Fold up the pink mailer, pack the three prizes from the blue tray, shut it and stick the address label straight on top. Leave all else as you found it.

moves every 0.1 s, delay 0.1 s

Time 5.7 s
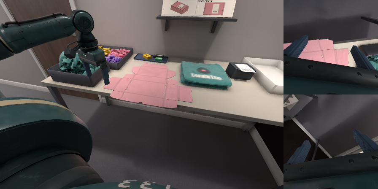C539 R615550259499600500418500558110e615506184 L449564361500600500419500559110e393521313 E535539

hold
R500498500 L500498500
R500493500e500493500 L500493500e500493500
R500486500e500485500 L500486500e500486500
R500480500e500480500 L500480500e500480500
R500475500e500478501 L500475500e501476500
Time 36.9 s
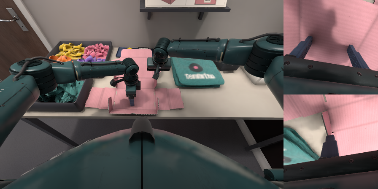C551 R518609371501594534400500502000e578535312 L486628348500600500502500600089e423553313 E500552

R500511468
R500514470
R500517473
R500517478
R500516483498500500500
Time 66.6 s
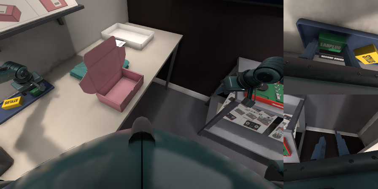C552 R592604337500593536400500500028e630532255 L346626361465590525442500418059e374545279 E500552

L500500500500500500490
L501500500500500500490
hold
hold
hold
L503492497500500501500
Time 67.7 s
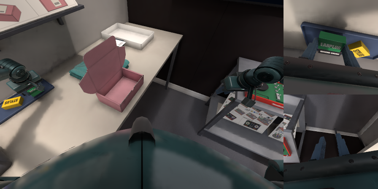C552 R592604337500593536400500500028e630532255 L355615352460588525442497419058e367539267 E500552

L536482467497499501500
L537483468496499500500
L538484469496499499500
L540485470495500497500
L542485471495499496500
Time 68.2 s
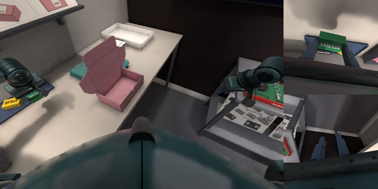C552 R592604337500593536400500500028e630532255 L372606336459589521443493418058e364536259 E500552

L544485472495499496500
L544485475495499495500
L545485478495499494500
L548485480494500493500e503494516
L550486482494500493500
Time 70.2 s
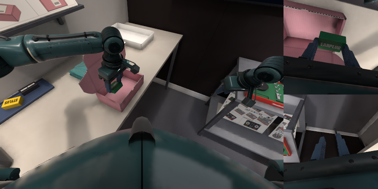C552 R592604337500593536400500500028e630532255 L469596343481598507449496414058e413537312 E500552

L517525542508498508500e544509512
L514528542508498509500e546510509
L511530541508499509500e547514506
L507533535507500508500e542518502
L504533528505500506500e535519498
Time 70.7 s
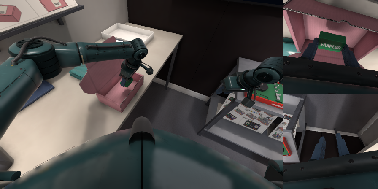C552 R592605337500593536400500500028e629532255 L478612365465592517452499412058e438544316 E500552

L500531516503500503500e522518497
L498527507
L497520502
L498513501501500500510
L499507500
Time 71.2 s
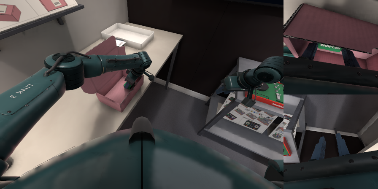C552 R592604337500593536400500500028e630532255 L479625371462590521453500412058e445551314 E500552

hold
hold
hold
hold
L496488495499501500500
L492476487498502500500
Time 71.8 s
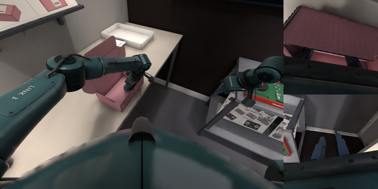C552 R592604337500593536400500500028e630532255 L479626370462590521452500412068e443550314 E500552

L486469477498504499500
L483468467496506499500e455476500
L480470462495508498500e454475497
L479473459494510498500e453479492
L477475458493512497500
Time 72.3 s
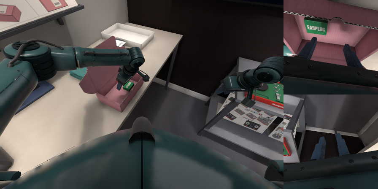C552 R592604337500593536400500500028e630532255 L470610355466592520443497418068e419538314 E500552

L476476459493514497500
L473479459493515496500
L471481461493515496500
L467483463493516495500
L464484466493516495500
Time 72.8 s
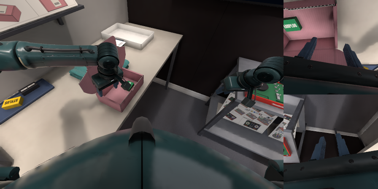C552 R592604337500593536400500500028e630532255 L457599336477596518424494435068e399534305 E500552

L459488470493516495500
L455490475494516494500e454494447
L453493481496514494500e459496443
L451496486498513495500
L450500491499511496500
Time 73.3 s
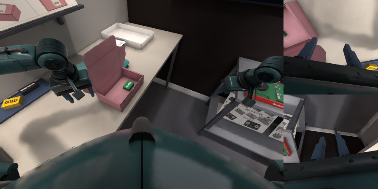C552 R592604337500593536400500500028e630532255 L432592321492599513407498462068e370531273 E500552

L448502495500509497504
L448504499501507498500
L448506501502506498508
L447507503503504499500
L447508505504503500507
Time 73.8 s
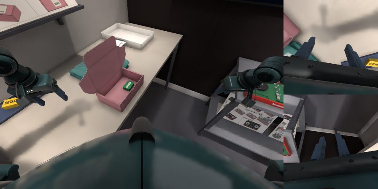C552 R592604337500593536400500500028e630532255 L404594319500599515403504476078e362533247 E500552

L447509506505502501500
L448510507505501501506
L447511508505499501500
L448511508506498502506
L448512508506498503500
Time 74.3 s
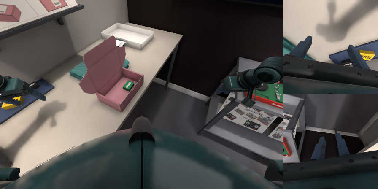C552 R592604337500593536400500500028e630532255 L375599323500597524403505478095e362533237 E500552

L448513508506497503500
L447513508507496504500
L448513508507495504500
L449514508507494504500
L449515507506493504503
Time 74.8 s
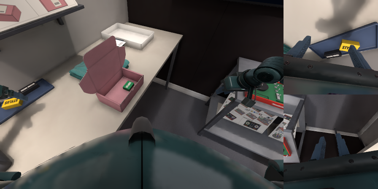C552 R592604337500593536400500500028e630532255 L347606328492593535404502472097e362533238 E500552

L454514505506494504500
L463512504505495503500
L479507502
L493502501501499501500
hold
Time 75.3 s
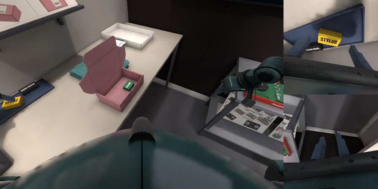C552 R592604337500593536400500500028e630532255 L328612330485590541406500465100e362534242 E500552

L501500500
hold
hold
L499511507
L497522514500501500500
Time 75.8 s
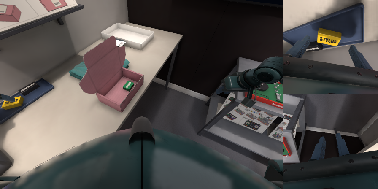C552 R592604337500593536400500500028e629532255 L328614331484590541407500464100e362535244 E500552

L495526518
L494523518
L495517515
L496512511500500501460
L498506506500500501460
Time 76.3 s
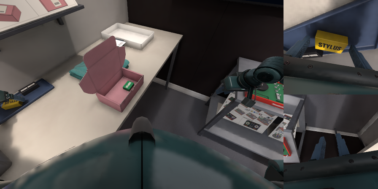C552 R592604337500593536400500500028e630532255 L326625339485590541406500465098e364540258 E500552

L499503502500500500460
L499501500500500500460
L500500500500500500460
L500500500500500500490
L500500500500500500490
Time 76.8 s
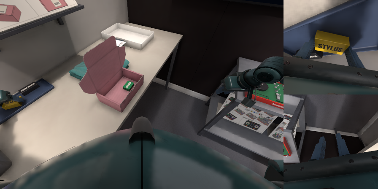C552 R592604337500593536400500500028e630532255 L325626340485590541406500465073e365541259 E500552

L500500500500500500490
L500500500500500500490
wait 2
L506494497
L514487493499501499500
L526480487498503496500
L538477483497505494500
L545478482495506493500
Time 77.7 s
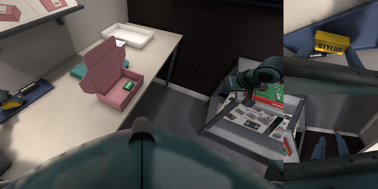C552 R592604337500593536400500500028e630532255 L334620336489591540405502468073e362536248 E500552

L547480482494506493500
L548483483494506492500
L550484483494505492500
L551485483493505493500
L550486484493504493500
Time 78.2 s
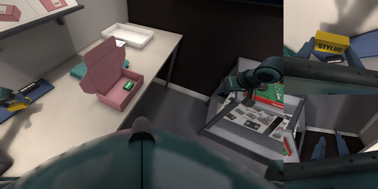C552 R592604337500593536400500500028e630532255 L359609326504595530403511477073e362533238 E500552

L551486485493503493500
L551487486493503493500
L551488487493502494500
L552488488493501495500
L552488490493500496500
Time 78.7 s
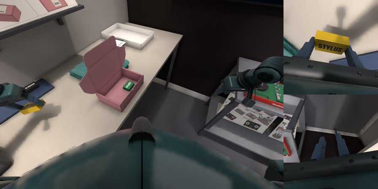C552 R592604337500593536400500500028e630532255 L386602318515597518404518479073e362532237 E500552

L552488491493499496500
L551488494494497497500
L551489496494496499500
L550490499495495500500
Re500501500 L551491502496494501500e506501541
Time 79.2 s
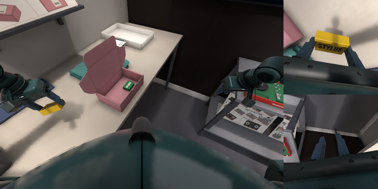C552 R592604337500593536400500500028e630532255 L413596314518598508406519472073e363534250 E500552

L549492506497492503500e510498549
L548493510498489505500e516498555
L547495515499487507500
L546497519500485508500
L543500525503483509500
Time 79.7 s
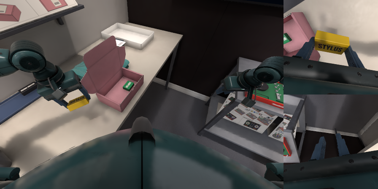C552 R592604337500593536400500500028e630533255 L440592319507600506412510454073e374534280 E500552

L539504529505481510500
L536508533506480512500
Re499496501 L533512535507480512500e554500547
L529518536508481512500e554502538
L524523536509483512500
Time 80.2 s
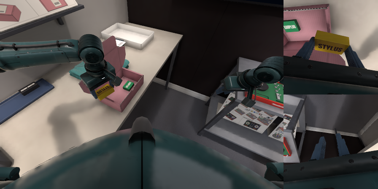C552 R592604337500593536400500500028e630533255 L460597336483598514433499426073e401535306 E500552

L519529534509485511500
L515535530508488510500
L509540520506492507500
L503541511504495504500
L499537505e512517500
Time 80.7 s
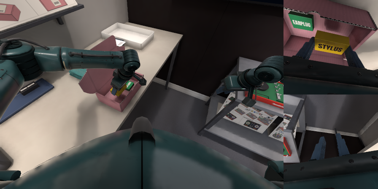C552 R592604337500593536400500500028e630532255 L469614350462590520451500413073e422544314 E500552

L497529502
L498520501
L499514500500500500510
hold
L499502500
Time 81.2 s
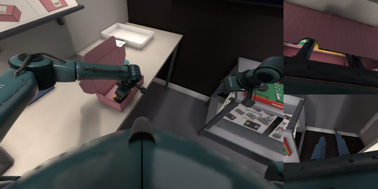C552 R592605337500593536400500500028e630532255 L468627351461590521452500412081e424550313 E500552

hold
hold
hold
L502486499
L503471499499500499500
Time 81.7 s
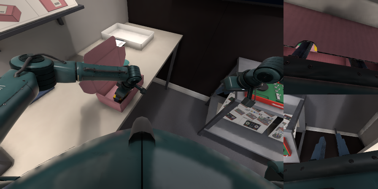C552 R592605337500593536400500500028e630532255 L468625351462590521452500412083e424549313 E500552

L502458497499502498500
L500453492498503497500e484473500
L495452486496506494500e475472496
L489456479494508491500e463478489
L482466472492511489500e452485481
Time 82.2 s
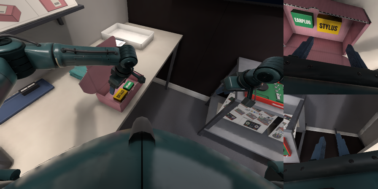C552 R592605337500593536400500500028e629532255 L467601345472594519445500417083e411537311 E500552

L476475466491513487500e447489474
L471484462492513487500
L467489462493513487500
L464495463493512489500
L461498465494511490500
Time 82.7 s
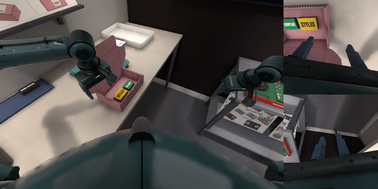C552 R592604337500593536400500500028e630532255 L450591326497599510427505432083e382533292 E500552

L459498470496509492500
L455499476498506495500
L451500483501503499500
L449501491503500502500
L447503500504498505500
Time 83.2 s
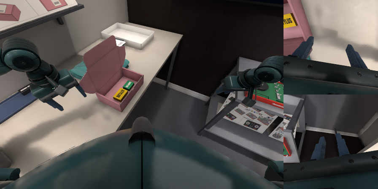C552 R592604337500593536400500500028e630532255 L425590316505599509421509439083e365534262 E500552

L446505507505496507507
L447507512506494508500
L447508517507493509506
L449510521506492510500
L450512523506492511506
